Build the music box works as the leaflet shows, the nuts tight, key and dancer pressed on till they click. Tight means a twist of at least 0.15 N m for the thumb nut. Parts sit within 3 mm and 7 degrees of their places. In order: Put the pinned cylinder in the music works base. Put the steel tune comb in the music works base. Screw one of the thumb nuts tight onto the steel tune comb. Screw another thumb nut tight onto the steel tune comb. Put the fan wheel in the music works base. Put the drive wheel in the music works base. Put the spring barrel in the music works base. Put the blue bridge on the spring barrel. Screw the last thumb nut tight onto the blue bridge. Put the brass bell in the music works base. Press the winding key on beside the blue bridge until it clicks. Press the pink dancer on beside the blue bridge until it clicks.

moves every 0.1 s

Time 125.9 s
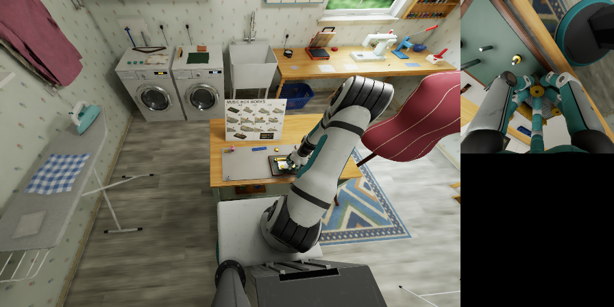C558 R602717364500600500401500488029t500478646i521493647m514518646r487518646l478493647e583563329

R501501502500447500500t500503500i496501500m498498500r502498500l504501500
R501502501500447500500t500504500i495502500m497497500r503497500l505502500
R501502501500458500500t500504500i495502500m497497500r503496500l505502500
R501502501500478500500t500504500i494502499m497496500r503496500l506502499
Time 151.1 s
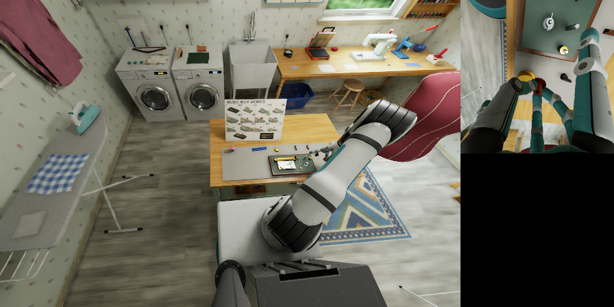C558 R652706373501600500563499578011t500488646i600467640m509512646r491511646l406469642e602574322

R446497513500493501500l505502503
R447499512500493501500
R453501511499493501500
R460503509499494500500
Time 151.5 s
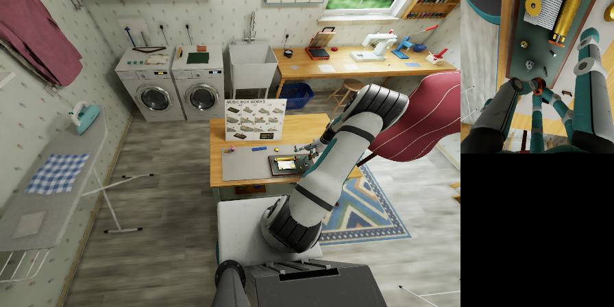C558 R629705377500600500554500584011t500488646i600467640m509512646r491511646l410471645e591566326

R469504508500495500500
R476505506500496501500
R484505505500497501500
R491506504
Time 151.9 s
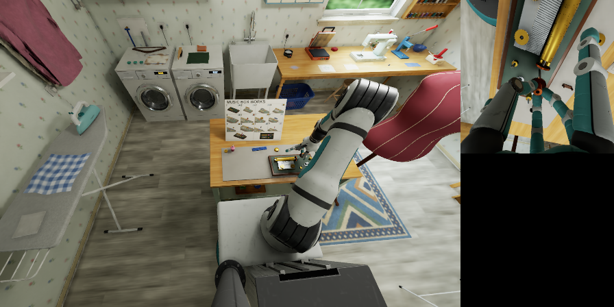C558 R618706379500600500549500587011t500488646i600467640m509512646r491511646l411471645e586565328

R496505503500499501500
R499504502
hold
R501502501
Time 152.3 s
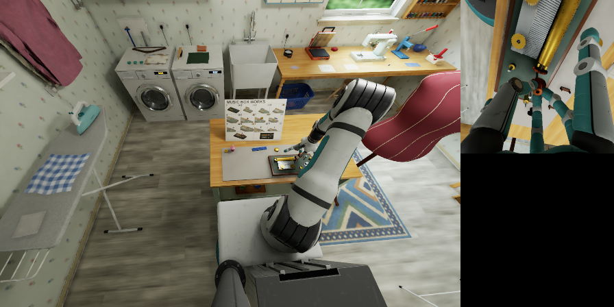C558 R616707380500600500548500588011t500488646i600467640m509512646r491511646l411471645e585565329

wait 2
R501503501
R501505500
R501506500
R501506501
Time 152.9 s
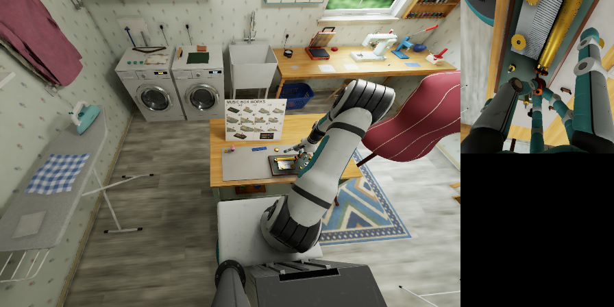C558 R616708379500600500548500588011t500488646i600467640m509512646r491511646l411471645e586566329

R501506501
R501506501
hold
R501503502
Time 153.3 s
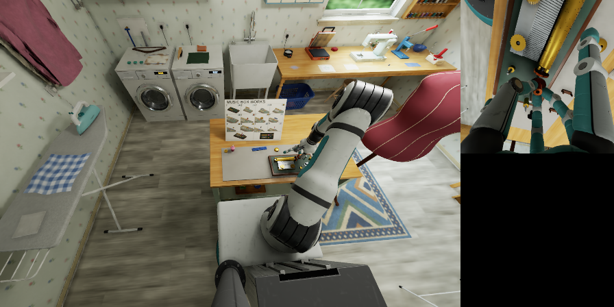C558 R616710379500600500548500588011t500488646i600467640m509512646r491511646l411471645e586567329

hold
hold
Rm495496497
hold
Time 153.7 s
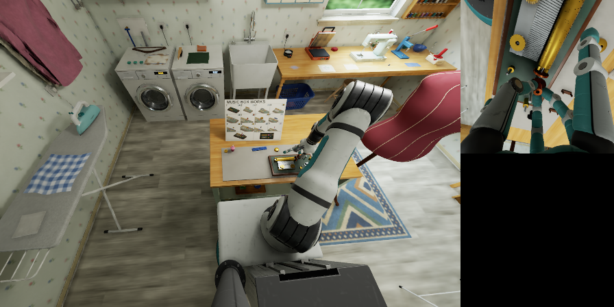C558 R616710379500600500548500588011t500488646i600467640m509512646r491511646l411471645e586567330

hold
R501507501
R501513501
R502517501
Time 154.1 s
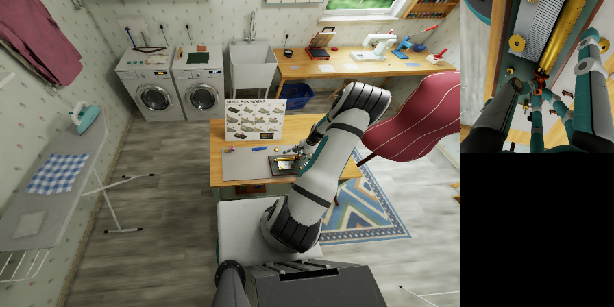C558 R616712379500600500548500588011t500488646i600467640m508512646r491511646l411471645e587569330

R502517502
R501515501
R501514501
R501510502
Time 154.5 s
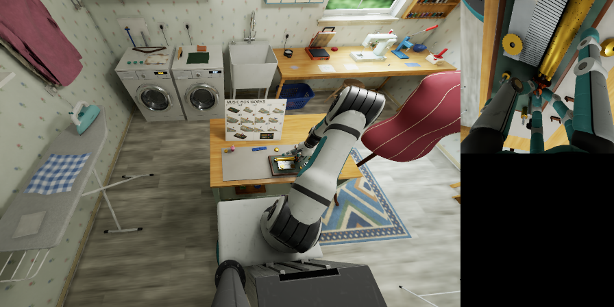C558 R616719379500600500548500588011t500488646i600467640m508512646r491511646l411471645e588573333

R501507502t500505497m497496498r504495497
R501504501t500502499m499499499r501498499
Rt500499500m500501500r500501500
Rm500501500r499501500
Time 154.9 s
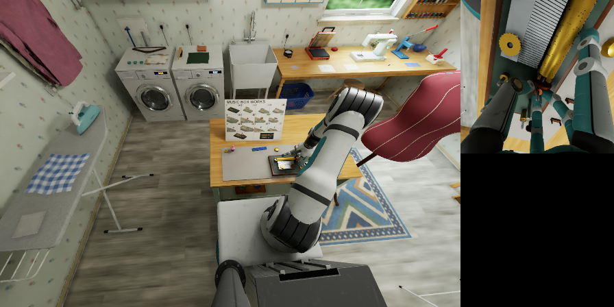C558 R616720379500600500548500588013t500487647i600467640m509513646r491512647l411471645e588574333

Rt500499500m500501500
Rt500499500m501501500r499501500
Rt500497500m502502500r498502500
hold
Rm501501500r499501500
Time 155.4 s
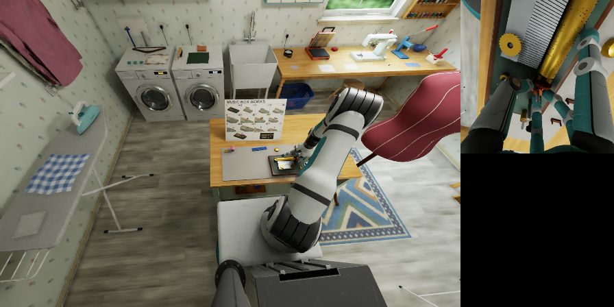C558 R616720379500600500548500588018t500484647i600467640m510515646r489514646l411471645e588574333

hold
Rm499499500r501500500
Ri502500499l497499499
Rt500499500i506498495l487496493
Ri508497493m501500500l485495491
Rt500499500i507498495l488496492
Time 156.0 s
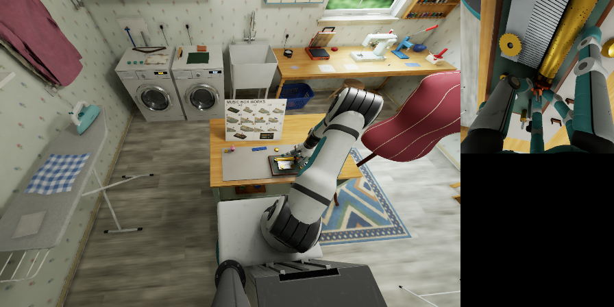C558 R616720379500600500548500588019t500483647i603466638m510514646r489514647l399467639e588574333

R501500502t500499500i507498495l491497493
R501490502i505499496l491497492
R503479501500501500500t500498500i504499496m501501500r499502500l492497493
R510470499500509500500t500495500i504499497m503504500r497504500
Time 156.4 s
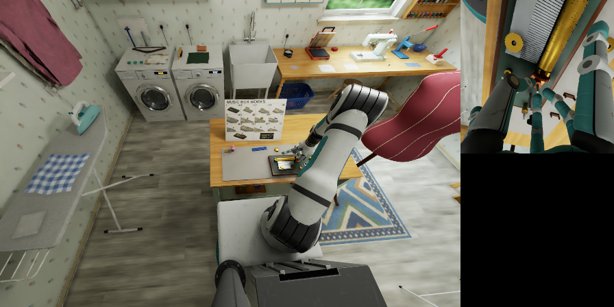C558 R617713379500600500550500587021t500481647i607466635m511515646r489515646l389464631e587570331

R519467496500519500500t500492500m505507500r495507500
R532476493500532500500t500490500m506509500r494509500
R543488490499542500500t500489500i504498496m507510500r493510500
R548496489499547500500t500488500i503499497m507510500r493510500
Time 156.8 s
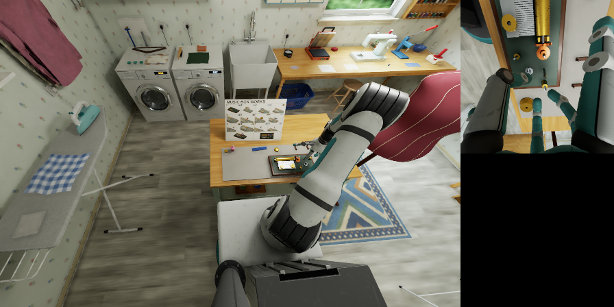C558 R631704375500600500587500550044t500470647i611464631m518524646r483524646l388463629e591565325

R548499489500549500500t500490500m506509500r493509500
R548502489500549500500
R549505489500548500500
R549510488500548500500
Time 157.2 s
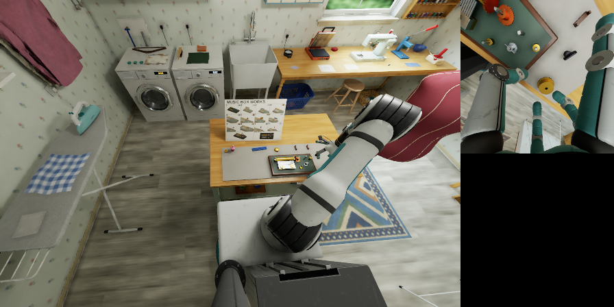C558 R652704370499600500598501479061t500462647i613464629m522531646r477531646l388463629e601571321

R547514489500546499500
R535522492499535499500
R522529496500521500500
R510526499500510500500
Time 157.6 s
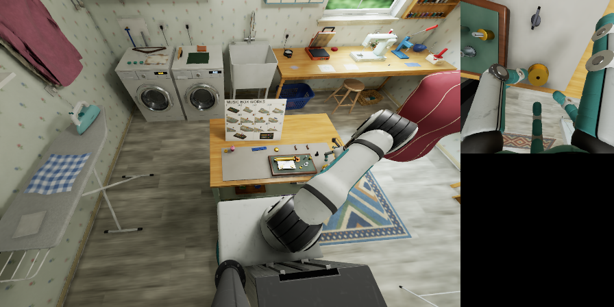C558 R664714366499600500579501438062t500461647i613464629m523531646r477532646l388463629e609582320

R504518501
R502510502
R501505502
R501503501
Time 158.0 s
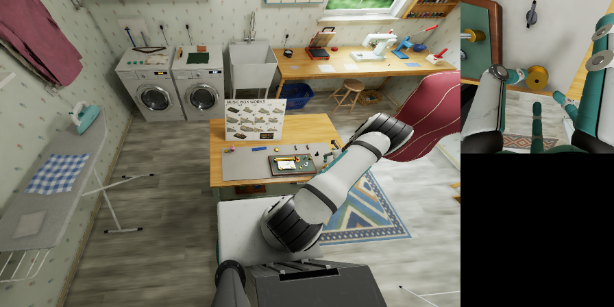C558 R665717366500600500578500437062t500461647i613464629m523531646r477532646l388463629e610586320

hold
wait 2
R501508501
R501515500
R502519500
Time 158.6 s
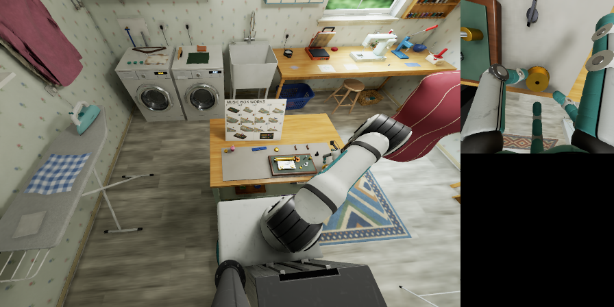C558 R665720366500600500578500438062t500461647i613464629m523531646r477532646l388463629e611588321

R502518502t500502500m500499500r501499500
R501516502t500505500m498496500r503497500
R501512502t500505500
R502508501t500505500m497497500r503496500
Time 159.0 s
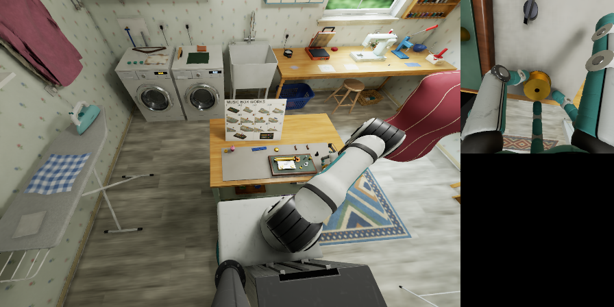C558 R665726366500600500578500438055t500465647i613464629m521529646r479530646l388463629e612592322

Rt500505500m497497500r502496500
Rt500505500m497497500r502496500
R501502501t500505500m498496500r503496500
Rt500500499m498496500r503497500
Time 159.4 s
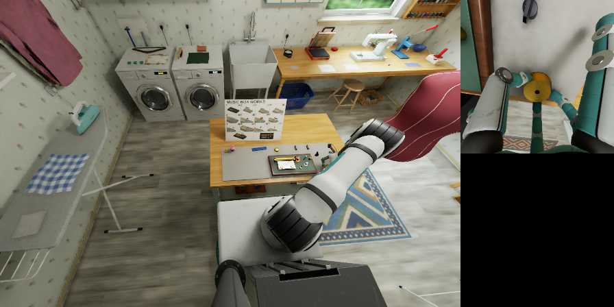C558 R665727366500600500578500438046t500470647i613464629m518526646r481526646l388463629e612593322

Rm498496500r500501500
Rt500502499m499500500r500499500
Rt500507499i498500501m499499499r501497499l501501501
Rt500510497i494502505m497497498r504494498l505502505
